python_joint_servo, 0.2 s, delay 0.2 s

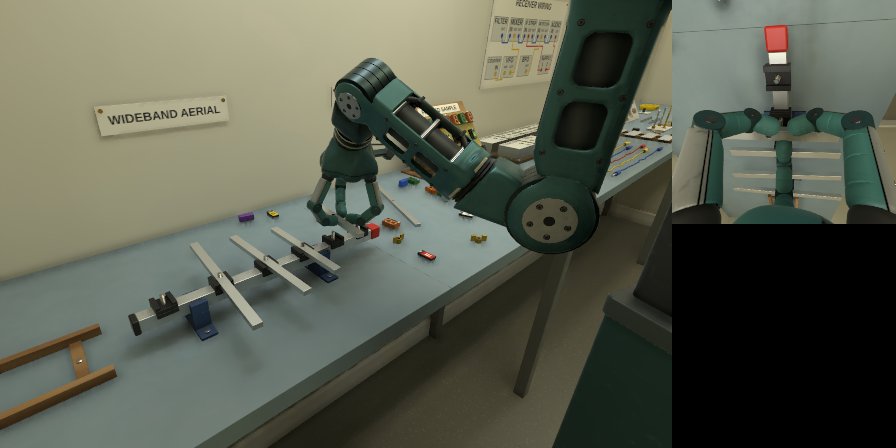R joints -40 -6 129 -32 -93 -133, 345 150 85, 6 7 -100, -96 27 -4, 15, tips 0 -14 133, 12 7 133, -17 10 136. Torso joints 755. Base. Camera -196 384 368, 83 -34 -44, -38 -92 0
arm.servo_j([-0.698, -0.100, 2.254, -0.550, -1.616, -2.318])
arm.gripper.move(0.015)
arm.move_thumb(0.000, -0.014, 0.133)
arm.move_index(0.012, 0.007, 0.133)
arm.move_middle(-0.017, 0.010, 0.136)
torso.move(0.755)
base.move(0.000, 0.000, 0.000)

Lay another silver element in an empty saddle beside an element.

arm.servo_j([-0.744, -0.134, 2.245, -0.567, -1.597, -2.260])
arm.gripper.move(0.000)
arm.move_thumb(0.000, -0.012, 0.132)
arm.move_index(0.007, 0.004, 0.129)
arm.move_middle(-0.006, 0.004, 0.128)
base.move(0.000, 0.000, 0.001)
